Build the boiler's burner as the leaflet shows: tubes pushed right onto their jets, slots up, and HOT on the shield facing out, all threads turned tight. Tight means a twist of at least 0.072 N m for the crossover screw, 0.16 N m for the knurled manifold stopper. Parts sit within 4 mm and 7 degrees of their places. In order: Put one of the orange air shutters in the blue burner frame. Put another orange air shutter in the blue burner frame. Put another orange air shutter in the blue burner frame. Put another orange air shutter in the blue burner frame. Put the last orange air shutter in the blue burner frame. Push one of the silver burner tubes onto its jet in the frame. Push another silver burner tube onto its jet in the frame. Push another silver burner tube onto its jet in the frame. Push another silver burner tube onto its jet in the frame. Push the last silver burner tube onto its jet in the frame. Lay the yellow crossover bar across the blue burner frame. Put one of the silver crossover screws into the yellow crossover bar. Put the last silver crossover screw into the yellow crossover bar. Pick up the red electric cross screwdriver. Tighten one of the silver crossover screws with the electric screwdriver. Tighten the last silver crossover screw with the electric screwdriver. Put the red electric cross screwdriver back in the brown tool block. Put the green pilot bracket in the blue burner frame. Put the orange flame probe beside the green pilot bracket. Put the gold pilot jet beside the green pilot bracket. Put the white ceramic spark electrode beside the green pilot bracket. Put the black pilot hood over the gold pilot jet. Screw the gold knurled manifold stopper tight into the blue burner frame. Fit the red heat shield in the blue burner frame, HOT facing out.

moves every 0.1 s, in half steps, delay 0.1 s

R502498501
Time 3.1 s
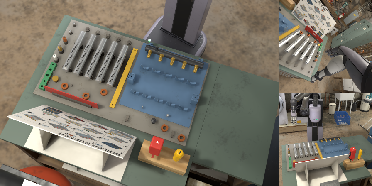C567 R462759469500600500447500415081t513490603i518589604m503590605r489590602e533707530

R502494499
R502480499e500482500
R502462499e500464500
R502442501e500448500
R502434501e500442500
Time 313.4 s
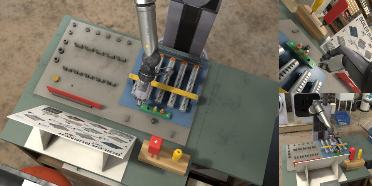C567 R519810367500600501466501406006t512529604i520544604m505551605r491536547e516717444

R516518494
Ri499500500
hold
hold
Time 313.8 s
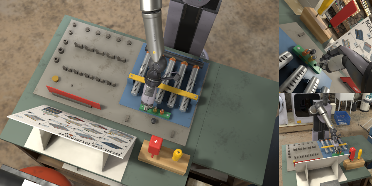C567 R522814366500600500467500406006t512529604i520544605m505552605r491536547e518719442

R502498501
hold
R502500501498500499500e496502499
R503506503498500501500
R503510503495500503500
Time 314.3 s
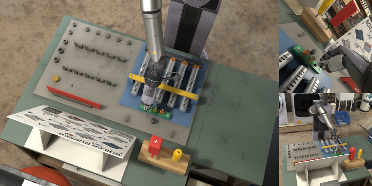C567 R522814365500600500467500406007t512529604i519545605m505552605r491536547e518719442

R503512503
R504510501
R502508501
R501506502
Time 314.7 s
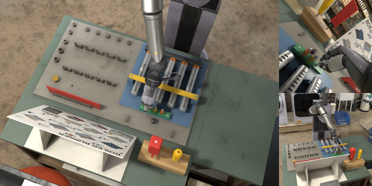C567 R523816366499600498467498406007t512529604i519545605m505552605r491536547e519720441

hold
hold
R502500501
hold
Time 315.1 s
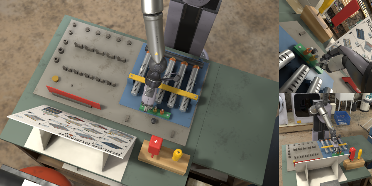C567 R523817366499600498467498406007t512529604i519545605m505552605r491536547e519720441

hold
R502502501t498509497i500498499m500491496
R502506501
R502514501
R502518501
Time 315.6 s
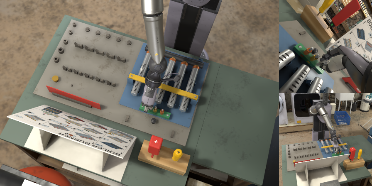C567 R523818366499600498467498406006t511529604i519543604m505552605r491536547e519721440

R501520502t500509497i500500501
R501516502
R501510502
hold
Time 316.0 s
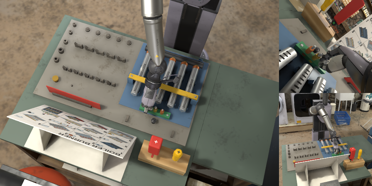C567 R523820366499600498467498406007t511529604i520544605m505552605r491536547e519723439

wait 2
Rt500505499m500496499
Rt500500501m500499500
Rt500498500i500502500m500501500
Rt500497500i500503500m500503500
Rt500496499i500505500m500504499
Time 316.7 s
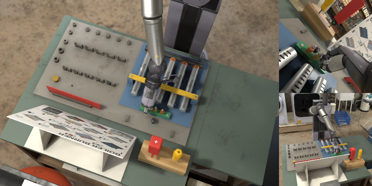C567 R523821366499600498467498406010t511527605i520545605m505553605r491536547e519723439

Rt500493500i500511501m500507500r500499502
Rt501496500i500511500m500505500r500499504
Rm500501500r500498505
Rr500499505
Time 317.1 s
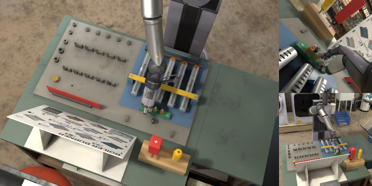C567 R523821366499600498467498406024t512521604i520556605m505559605r491534551e519723439

Rr500499504
Rt501500500
Rr500500502
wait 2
R502492501t500496500i500504500m500504500
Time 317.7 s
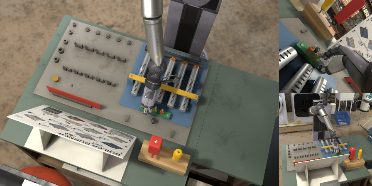C567 R523821366499600498467498406024t512521604i520557605m505558605r491534555e519723439

R502482501
R502464501
R502450501500498500500
R503438497500488500500
